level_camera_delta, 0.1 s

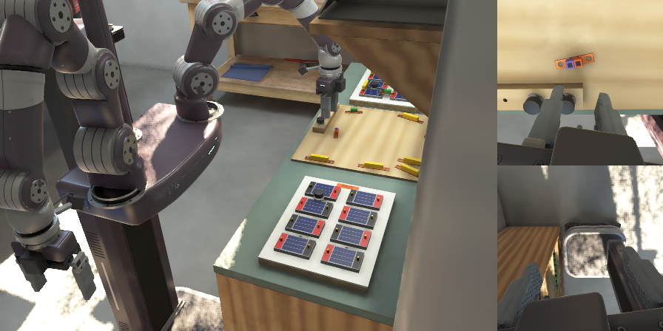R -382 623 572, 1 100 1, -97 0 24, 94. L 212 687 1316, 1 100 0, -58 1 -82, 38. Base. Camera 782, -4 56 83, 100 7 0

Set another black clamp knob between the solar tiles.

L514503566500458499500 B500500500
